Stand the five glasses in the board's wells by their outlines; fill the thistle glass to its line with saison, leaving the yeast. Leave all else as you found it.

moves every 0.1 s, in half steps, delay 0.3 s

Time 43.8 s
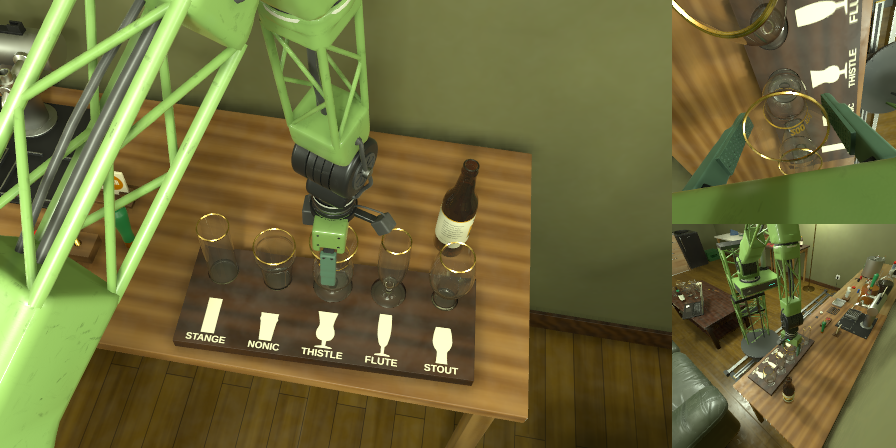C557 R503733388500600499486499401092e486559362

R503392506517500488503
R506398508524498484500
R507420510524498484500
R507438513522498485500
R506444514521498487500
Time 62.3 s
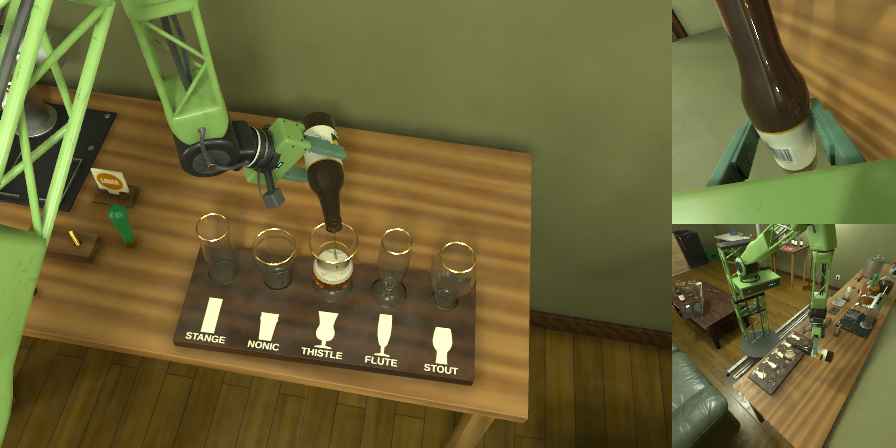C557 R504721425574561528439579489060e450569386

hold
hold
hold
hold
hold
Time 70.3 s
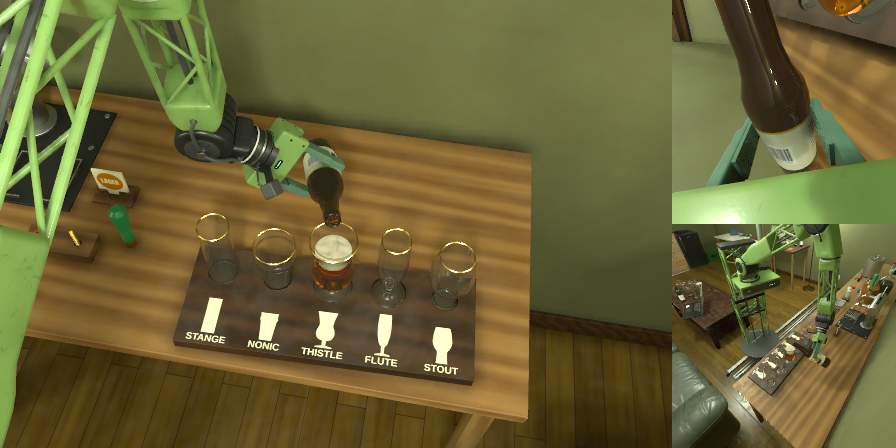C557 R504730422577563504443572461060e448577391

R546488519472494492500
R558492503472492492500
R563498492472492492500
R563498486473492491500
R563498483473492491500
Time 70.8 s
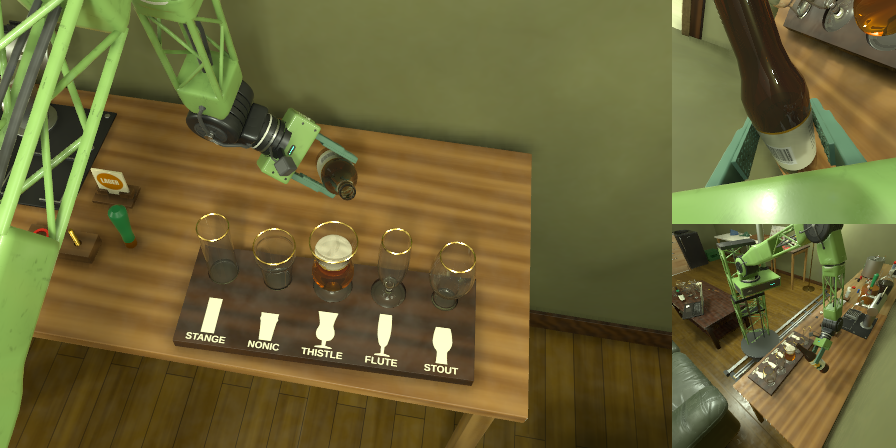C557 R512730425581558489449561440060e449584394

R562498485472492492500
R560500483472494492500
R560500483473494491500
R560498483473492491500
R560498483472492492500
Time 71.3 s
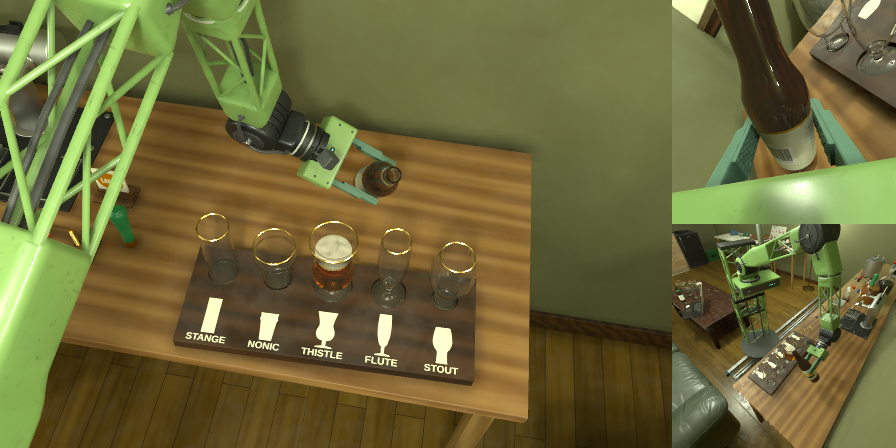C557 R529730421586548481457545421060e460591394

R562498485472494492500
R562500485472494492500
R562504485472492492500
R559504485472492492500
R555510486473494491500
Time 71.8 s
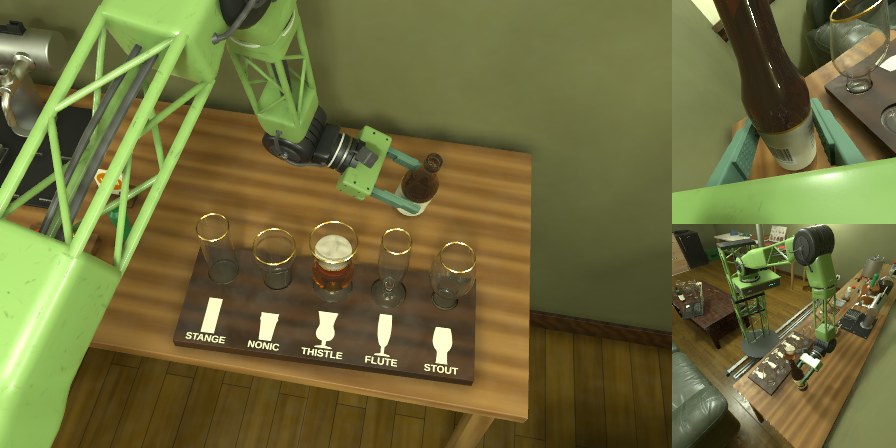C557 R546730416590535475465525410060e471599394

R548516488474494492500
R537522491483494495500
R523524494490496496500
R510524498
R503524500
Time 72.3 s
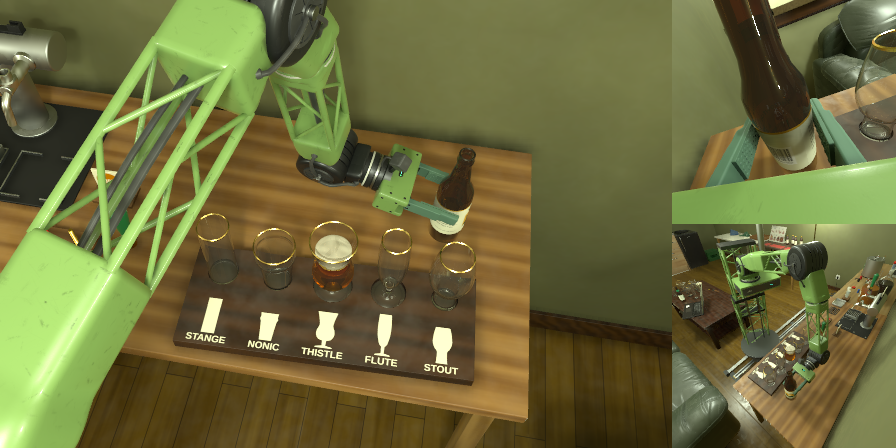C557 R561733413594522473472503404060e482610392

R501514499
R500502500
hold
hold
hold
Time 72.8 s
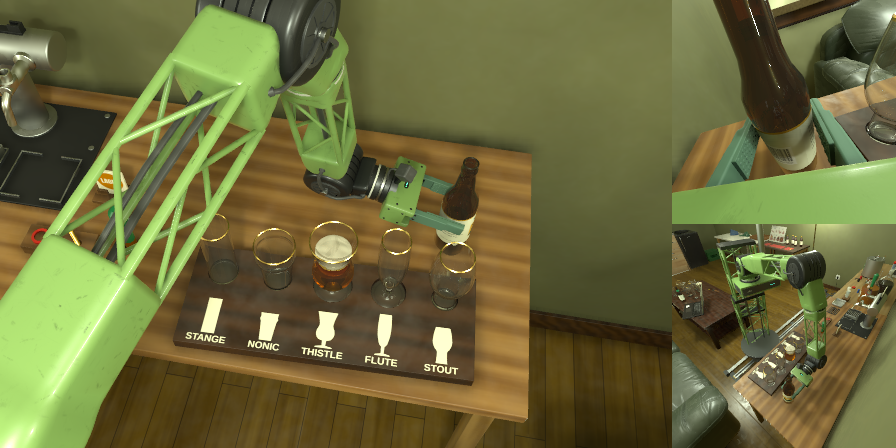C557 R564739412594520474473500404060e485618393

hold
hold
R500500500
R500502500
R500504500
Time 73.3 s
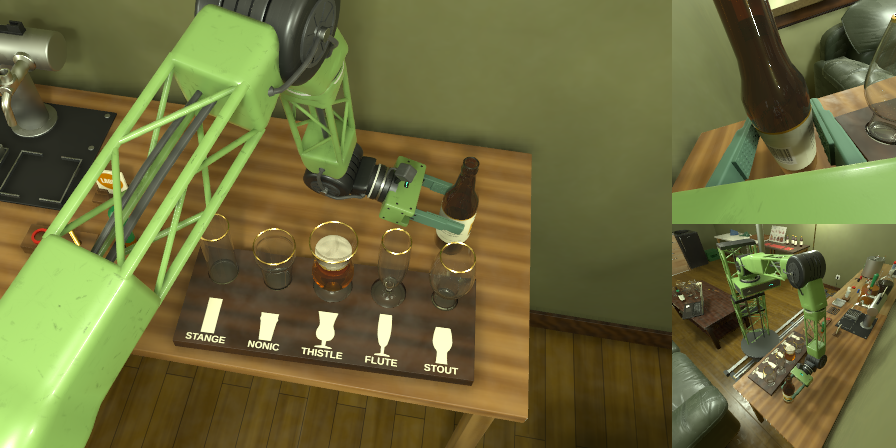C557 R563739412594520474473500404060e485617393

R500506500
R500506500
hold
hold
hold
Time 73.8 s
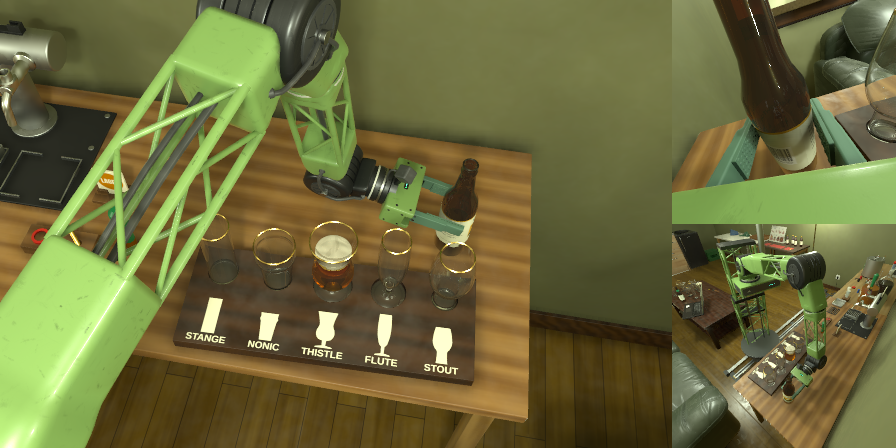C557 R563740412594520474473500404060e485618393

hold
hold
R500502500499500501520
hold
hold
